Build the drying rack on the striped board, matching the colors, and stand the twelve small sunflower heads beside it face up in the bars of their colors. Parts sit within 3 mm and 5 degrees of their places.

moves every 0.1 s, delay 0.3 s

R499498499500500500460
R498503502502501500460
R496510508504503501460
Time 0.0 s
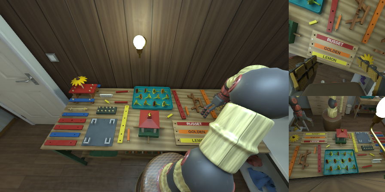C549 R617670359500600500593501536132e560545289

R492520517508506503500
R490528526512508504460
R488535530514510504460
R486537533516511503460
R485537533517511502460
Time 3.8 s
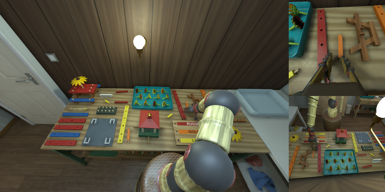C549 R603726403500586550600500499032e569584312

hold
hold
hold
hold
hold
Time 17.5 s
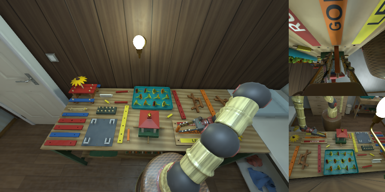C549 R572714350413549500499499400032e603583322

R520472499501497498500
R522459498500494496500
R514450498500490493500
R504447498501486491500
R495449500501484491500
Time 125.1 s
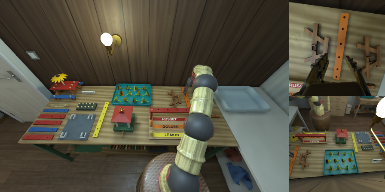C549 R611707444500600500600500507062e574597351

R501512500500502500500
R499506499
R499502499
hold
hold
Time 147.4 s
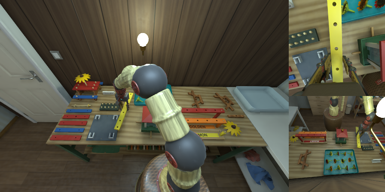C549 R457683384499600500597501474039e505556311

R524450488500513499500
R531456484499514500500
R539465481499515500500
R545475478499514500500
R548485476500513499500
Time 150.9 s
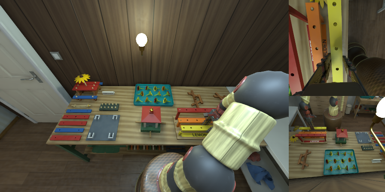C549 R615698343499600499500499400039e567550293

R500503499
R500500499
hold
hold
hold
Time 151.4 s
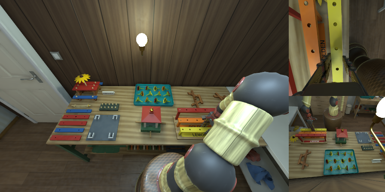C549 R615702343499600500500500400039e570552295

hold
R499498499
R498498498
hold
hold
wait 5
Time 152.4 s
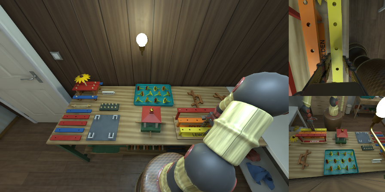C549 R614702343499600500500500400039e569552295

hold
R499499499
R499501500500500499500
R499502500
R499503500
R500503499
R500503499
R499503498
R499503498
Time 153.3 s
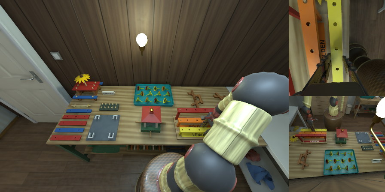C549 R614704344500600499500499400039e570553296

R499503499
R500502499
R499503499
R499503499
R500503499
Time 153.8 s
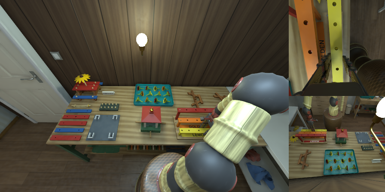C549 R614707344500600499500499400039e571554297

R500502499
R499501498
R499500498
hold
hold
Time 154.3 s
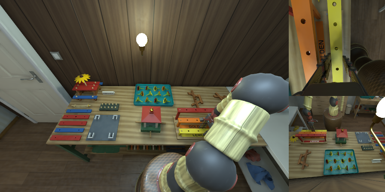C549 R614709344500600500500500400039e572555298

R500498499
hold
hold
hold
R499498499501500500517
hold
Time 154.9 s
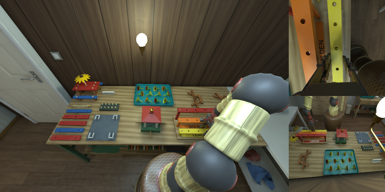C549 R614709344500600500500500400039e572555298

R499499498500500500500
hold
hold
hold
R500498499
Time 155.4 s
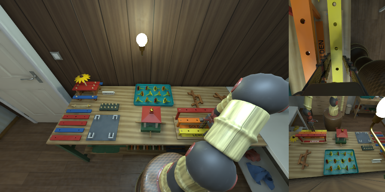C549 R614710344500600500500500400049e572555298

R499492499
R499484499500500500514
R498470499
R498456500
R492452509501499501500
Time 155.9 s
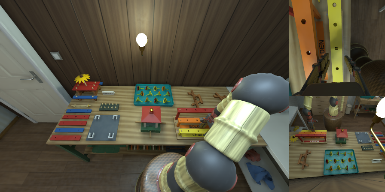C549 R614707344500600500500500400056e571554297

R483457522502497503500
R475469534502496505500
R471481542502495507500
R468489545503494507500
R467491545504494507500
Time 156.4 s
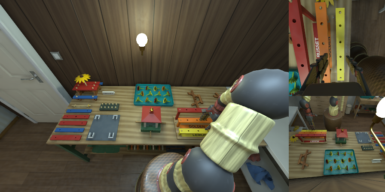C548 R607685355496600502504503400070e562546291

R466490544504494508500
R466491544503494508500
R467494545503495508500
R466497545503495508500
R466498545503495508500
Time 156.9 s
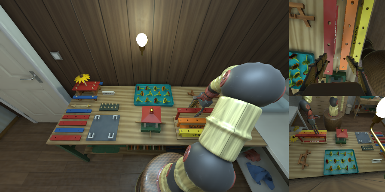C549 R591681376484599505513508401070e560548300

R466499545503495508500
R466500545503495508500
R466502545503495508500
R466504545503495507500
R466506545503495507500
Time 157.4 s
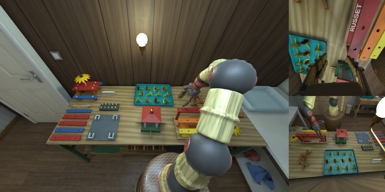C549 R573681400470595506521513403070e560555315

R466507545502495508500
R467509544502496508500
R467511544502496508500
R467512544502496508500
R467514543501496508500
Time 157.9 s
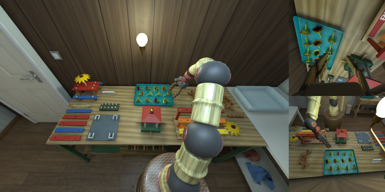C549 R555684424458591505528519406070e559568333

R467515543501496507500
R467516542501496507500
R467518541501496507500
R470525535501497507500
R474533527501498505500
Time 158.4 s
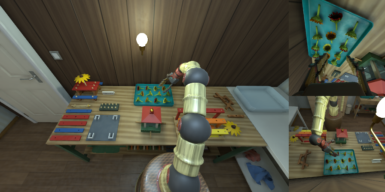C549 R537693450445584501534523409070e557589352

R480536516501499504500
R486533507
R492526500
R495517498
R497510498
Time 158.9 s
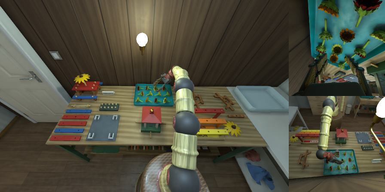C549 R527709460440580498536525410070e554613363

R498506498
R499502499
hold
hold
hold
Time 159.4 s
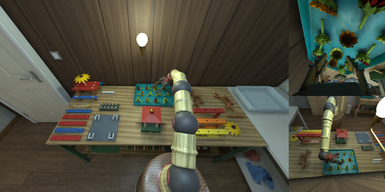C549 R525715460439580499535526410070e553617364

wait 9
R494505497500499500497
R487512497500498500500
R482518498500498500500
R482518499501498500500
R485515498500498500500
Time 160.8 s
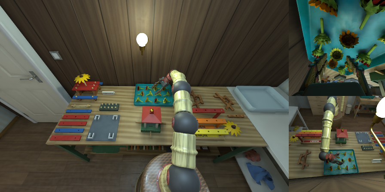C549 R523718460439580498536526410070e552619365

R490509498500498500500
R494504498
R497501498
hold
R499498498501500500486
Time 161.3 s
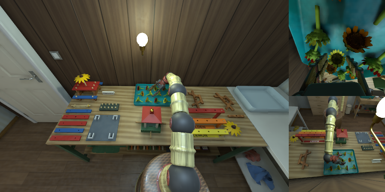C549 R516725460440580496539526412067e549625366

R499498498
hold
hold
hold
hold
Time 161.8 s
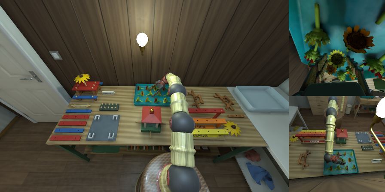C549 R516726460440580497539526412065e549625366

hold
hold
R504490498500500500495
R510480498
R515465499500498499500
R517458497501494497500
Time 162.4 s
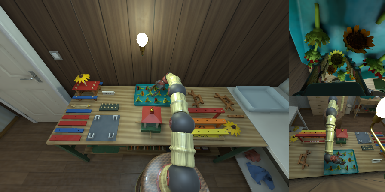C549 R517725460440580497539526412057e549624366

R514461492502489495500
R509469486503486494500
R506478480503484493500
R507481475503483493500
R509484472504483494500
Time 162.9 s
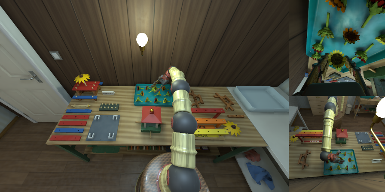C549 R524706457446584491555526421057e550613364

R511485470504483494500
R511487468504483494500
R511487468505483494500
R511488468505484494500
R511489467505484495500
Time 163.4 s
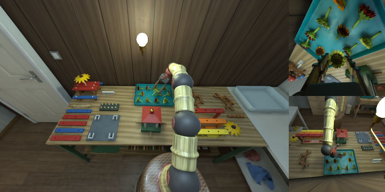C549 R530699442460590483579525444057e548597357

R511490466505483495500
R512490466506483495500
R512490466506484496500
R512490466506484496500
R513490466506484497500
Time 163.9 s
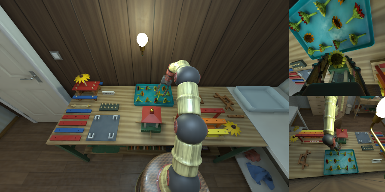C549 R536695427472595484593522470057e546579345

R513490466506484497500
R513491466507485498500
R513491466507485498500
R514490466506485498500
R514489467506484498500
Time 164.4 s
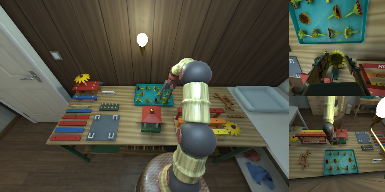C549 R543691410481598490598519501057e546564329

R514490468507484499500
R514490468507485500500
R515490468507485501500
R516489468507485501500
R516489468506485501500
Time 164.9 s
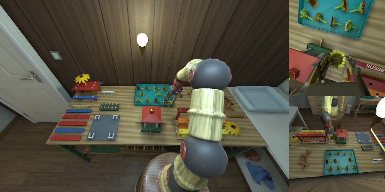C549 R551686393484599498594515532057e547553312

R516489469506485501500
R517489470506485501500
R518489470507485502500
R518488471507485503500
R519488471506485503500
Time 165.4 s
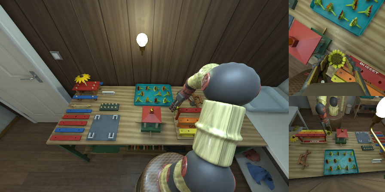C549 R561681377481598507580512558057e549547295

R520487472505485503500
R520487473505485503500
R520489474505484504500
R520491474505485505500
R520492476505485505500
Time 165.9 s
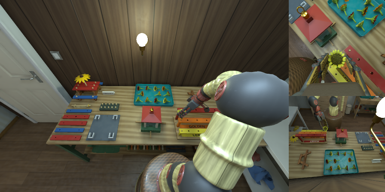C549 R571675363472595512560508579057e550544283

R518495477504485505500
R516498478504485505500
R514502480504485505500
R512506483503485506500
R511510485503485506500
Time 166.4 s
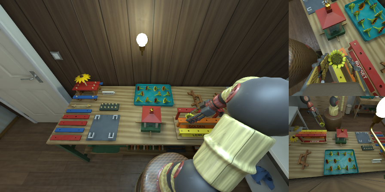C549 R582672350459590512535504593057e555545281

R508515489503486506500
R505519492502487506500
R502522495501489505500
R500522497501492503500
R498517498501496502500
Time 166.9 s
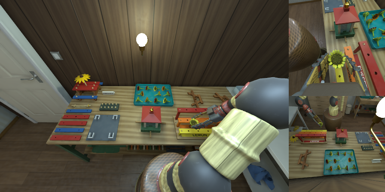C549 R587679344446584504509501600057e567550288

R499511498501498500500
R499507498
R499503499
R500500499500500500500
R500499499
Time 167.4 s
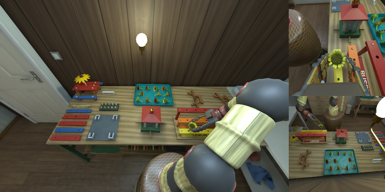C549 R587688343443582500500500600057e573555293

hold
hold
hold
hold
hold
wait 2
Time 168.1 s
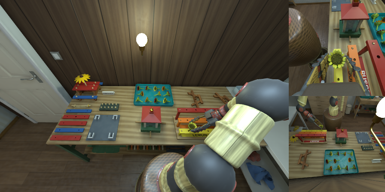C549 R587689343443582500500500600057e573556294

hold
R499500499
R499502499
R499503499
R499503500
R499502500
R499502499
R499503499
R500504499
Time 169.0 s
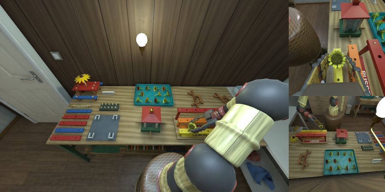C549 R587691344443582500500500600057e574557295

R500504499
R500504499
R499504499
R499504499
R499504498
